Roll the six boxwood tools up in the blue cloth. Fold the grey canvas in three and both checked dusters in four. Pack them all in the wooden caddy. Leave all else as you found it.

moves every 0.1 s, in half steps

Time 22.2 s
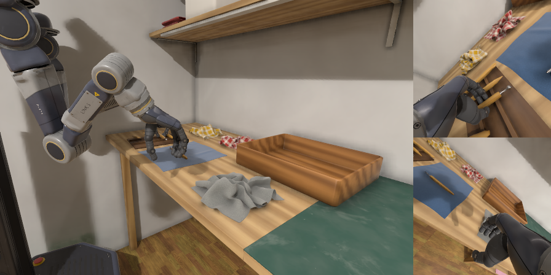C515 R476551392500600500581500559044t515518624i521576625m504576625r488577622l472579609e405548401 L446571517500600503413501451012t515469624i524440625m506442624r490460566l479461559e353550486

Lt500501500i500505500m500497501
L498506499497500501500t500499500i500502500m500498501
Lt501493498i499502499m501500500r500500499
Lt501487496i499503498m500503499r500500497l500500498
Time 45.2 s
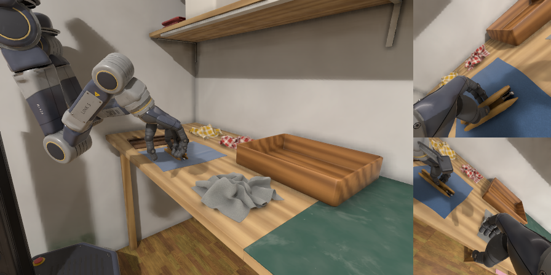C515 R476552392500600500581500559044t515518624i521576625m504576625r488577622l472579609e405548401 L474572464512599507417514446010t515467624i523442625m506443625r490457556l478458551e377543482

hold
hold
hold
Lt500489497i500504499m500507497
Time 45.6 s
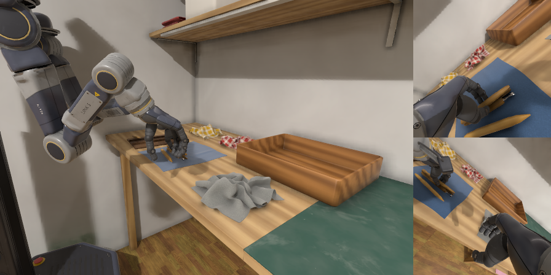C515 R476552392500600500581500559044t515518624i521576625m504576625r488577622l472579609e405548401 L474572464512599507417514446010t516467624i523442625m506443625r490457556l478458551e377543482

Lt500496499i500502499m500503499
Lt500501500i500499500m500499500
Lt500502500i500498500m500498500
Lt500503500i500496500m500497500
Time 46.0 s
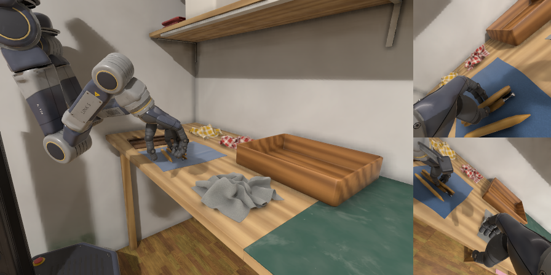C515 R476552392500600500581500559044t515518624i521576625m504576625r488577622l472579609e405548401 L474572464512599507417514446012t516469625i524441625m506442626r490457556l478458551e377543482

Lt500504500i500496500m500496500
Lt500505500i500494500m500493500r500502503l500500502
Lt500505500r500502506l501502505
Lr500502506l501503505
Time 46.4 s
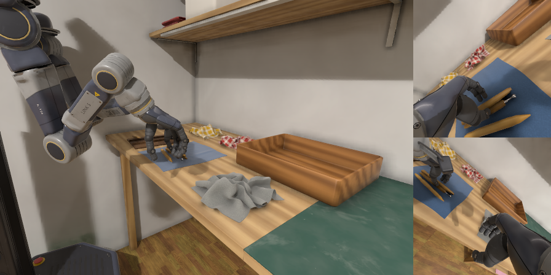C515 R476552392500600500581500559044t515518624i521576625m504576625r488577622l472579609e405548401 L474572464512599507417514446024t515474624i524435625m507435625r490459559l478458553e377543482

Lr500500503l501502505
Lt500501500r500500502l500500503
Lr500500502l500500502
Ll500500502
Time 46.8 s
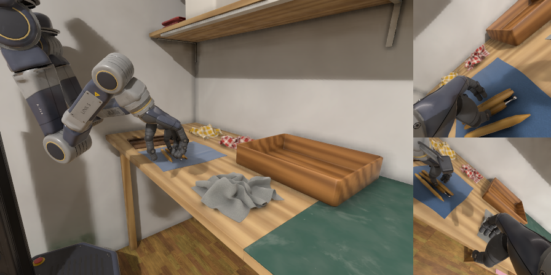C515 R476552392500600500581500558044t515518624i521576625m504576625r488577622l472579609e405548401 L474572464512599507417514446027t515476624i524434625m507434625r490460563l478460558e377543482

Lt500499500r500500502
Lr500500502
L499498502t500498500r500500502
L496484503
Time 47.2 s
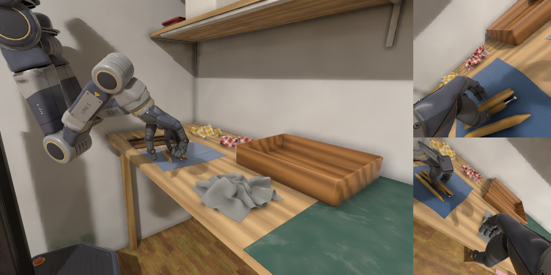C515 R476552392500600500581500559044t515518624i521576625m504576625r488577622l472579609e405548401 L474571464512599507417514446026t515475624i524434625m507434625r490460566l478460559e377543482

L494468504t500498500
L491460505500500500500t500498500
L488460507
L482468514
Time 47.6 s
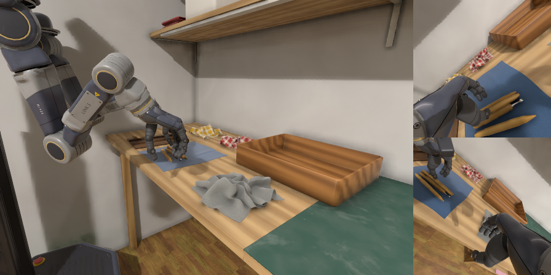C515 R476552392500600500581500559044t515518624i521576625m504576625r488577622l472579609e405548401 L472563465512599507417514446024t515473624i524434625m507434625r490460566l478460559e378543482

L472478520
L459486529498502499500
L447488541
L433490550498504499500
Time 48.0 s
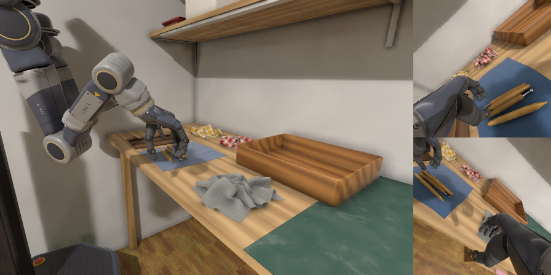C515 R476552392500600500581500559044t515518624i521576625m504576625r488577622l472579609e405548401 L462560472513599506416514447024t515473624i524434625m507434625r490460566l478460559e370546484

L426492557496504500500
L418492564496504500500
L414492567496504500500
L416494568494504499500
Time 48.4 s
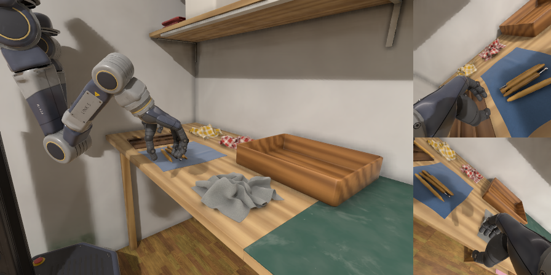C515 R476551392500600500581500559044t515518624i521576625m504576625r488577622l472579609e405548401 L444559486513599501415512449024t515473624i524434625m507434625r490460566l478460559e350550482

L418496567495504497500
L424496565496504498500
L430498562496502500500
L439500557494500499500
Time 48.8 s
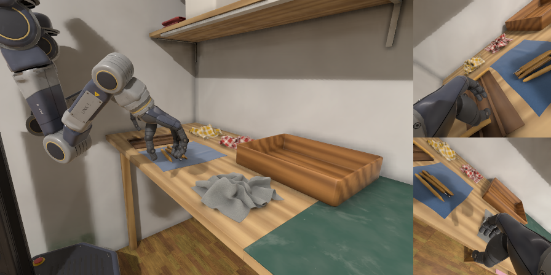C515 R476551392500600500581500559044t515518624i521576625m504576625r488577622l472579609e405548401 L430558499514599498414511451024t515473624i524434625m507434625r490460566l478460559e334550474

L448504552494500499500
L453516551494502499500
L456526550492500498500
L461534543492500498500
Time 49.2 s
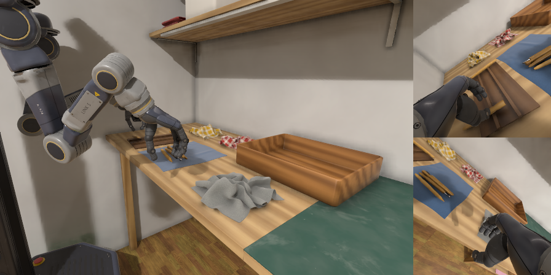C515 R476551392500600500581500559044t515518624i521576625m504576625r488577622l472579609e405548401 L420561510516598492414510450024t515473624i524434625m507434625r490460566l478460559e329548467

L467536535495500497500
L480532523
L490528511
L497524505499500502500
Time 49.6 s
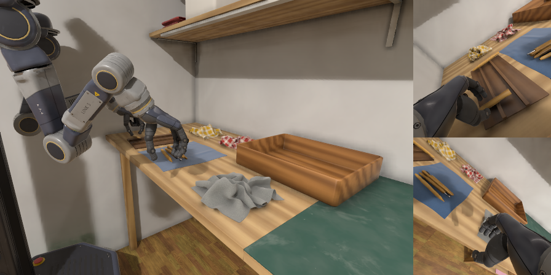C515 R476551392500600500581500559044t515518624i521576625m504576625r488577622l472579609e405548401 L415569516517598489414509450024t515473624i524434625m507434625r490460566l478460559e327547463

L499522502
L499518502
L497514501
L498508499
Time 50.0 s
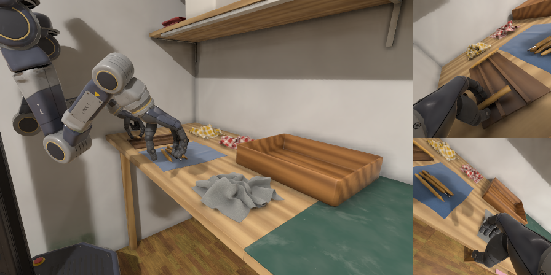C515 R476551392500600500581500559044t515518624i521576625m504576625r488577622l472579609e405548401 L415573516516598489414508450024t515473624i524434625m507434625r490460566l478460559e327547463

hold
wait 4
L501500498
hold
hold
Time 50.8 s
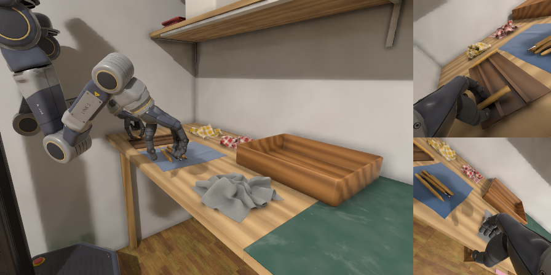C515 R476551392500600500581500559044t515518624i521576625m504576625r488577622l472579609e405548401 L415573516516598489414508450024t515472624i524434625m507434625r490460566l478460559e327547463

hold
Lt500495500i500505500m500505500
hold
Lt500495500i500505500m500505500
Lt500495500i500505500m500506500
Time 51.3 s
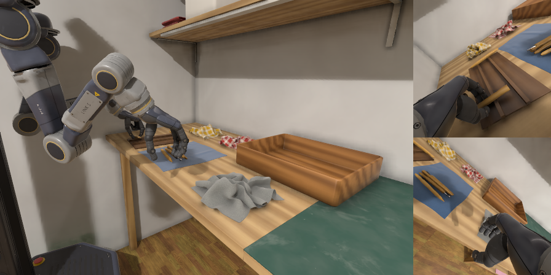C515 R476551392500600500581500559044t515518624i521576625m504576625r488577622l472579609e405548401 L415573516516598489414508450014t515468625i524439625m507439626r490460566l478460559e327547463

Li500505500m500505500
Lt500499500i500501500m500501500
Lt500494498i499502499m499502498
Lt501488496i499504498m499505497r500500497l501500498
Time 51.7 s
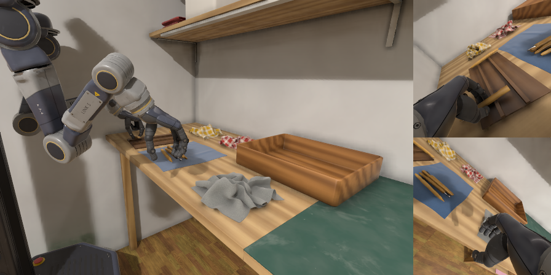C515 R476551392500600500581500559044t515518624i521576625m504576625r488577622l472579609e405548401 L415573516516598489414508450012t515467625i524440626m506440626r490460566l478460559e327547463

Lt501484495i499507498m499507497
Lt501486495l501500497
Li499508498m500508497r500500497
Lt501486496l500500498
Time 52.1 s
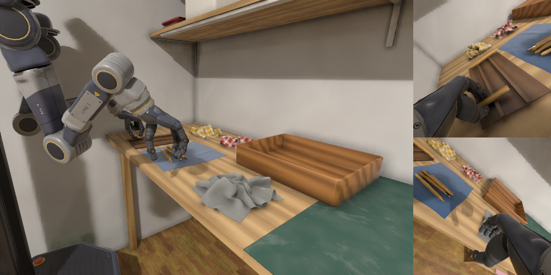C515 R476551392500600500581500559044t515518624i521576625m504576625r488577622l472579609e405548401 L415573516516598489414508450010t515466624i524441626m506441626r490460562l479460556e327547463

Li498508497r500500497l500500498
hold
Li498507497r500500497l500499498
L498496499
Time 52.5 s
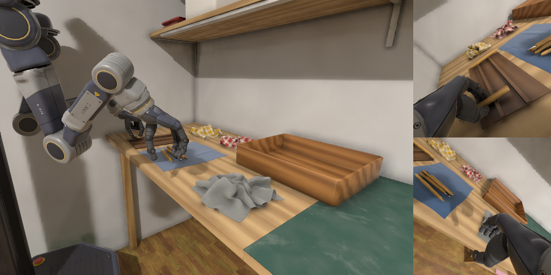C515 R476551392500600500581500559044t515518624i521576625m504576625r488577622l472579609e405548401 L415573516516598489414508450010t515466624i523441625m506441625r491460559l479460554e327547463

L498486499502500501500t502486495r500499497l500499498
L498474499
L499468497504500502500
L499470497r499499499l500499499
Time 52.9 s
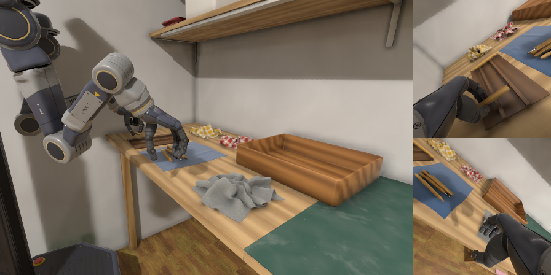C515 R476551392500600500581500559044t515518624i521576625m504576625r488577622l472579609e405548401 L415569516515598490414508450010t515466624i523441625m506441625r491459557l479459552e327547464

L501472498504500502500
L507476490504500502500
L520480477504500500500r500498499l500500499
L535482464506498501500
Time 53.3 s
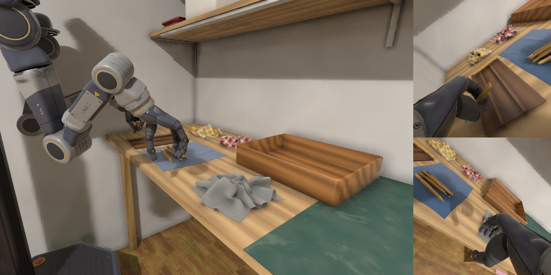C515 R476551392500600500581500559044t515518624i521576625m504576625r488577622l472579609e405548401 L419563513514599494414509450000t516456621i522446623m506448623r490458556l478458551e329548466

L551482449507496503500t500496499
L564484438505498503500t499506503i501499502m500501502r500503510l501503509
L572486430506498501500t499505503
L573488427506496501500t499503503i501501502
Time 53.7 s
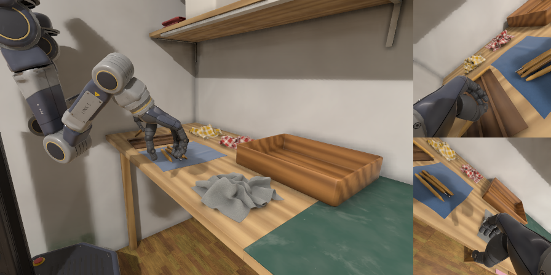C515 R476551392500600500581500558044t515518624i521576625m504576625r488577622l472579609e405548401 L433560499512599499415510449000t515461624i523445625m506448625r490460564l479461559e335550475

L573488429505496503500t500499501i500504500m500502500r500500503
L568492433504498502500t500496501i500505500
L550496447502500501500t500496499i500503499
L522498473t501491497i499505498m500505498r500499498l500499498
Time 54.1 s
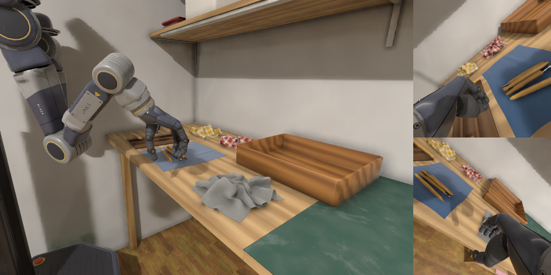C515 R476552392500600500581500559044t515518624i521576625m504576625r488577622l472579609e405548401 L446559486511599502415510448000t515459625i524449626m506449625r490460566l479461560e350550482

L503498495500500500500t501486494i498507497m500507497r500500497l501500497
Lt501486494i498507497r500500497l501500497
Lt501491497i499505498m499504498r500500497l501499497
Lt500497499i500502499m499501499l500500498
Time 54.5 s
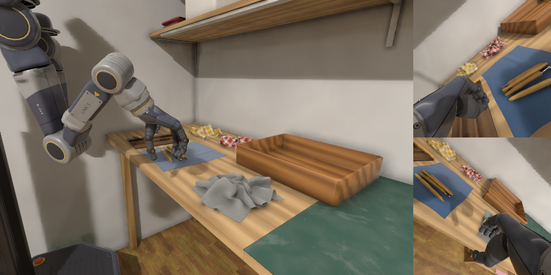C515 R476551392500600500581500558044t515518624i521576625m504576625r488577622l472579609e405548401 L446559486511599502415510448000t515457624i524450625m506450625r490460562l479460556e351550483

L486500511t500500499i500499500m499499500
L466500528497500501500t500507500i501493501m500492501r500500502l500500501
L449500546496502503500t500514501i501487501m500487501r500501503l500500504
L439502557496502503500t500514501i500486501m500485501
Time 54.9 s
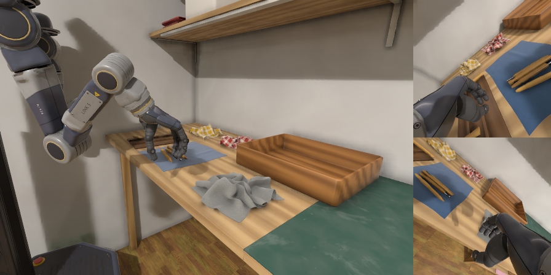C515 R476552392500600500581500559044t515518624i521576625m504576625r488577622l472579609e405548401 L440559492509600501415509448005t515463624i525443626m506443625r490460563l479461557e345550481

L435504562496502503500i499490500m500490500r500500502l500500502
L432504562496502503500r500500502l500500501
L438504559495502502500t500502500
L446506552494500504500r500500501
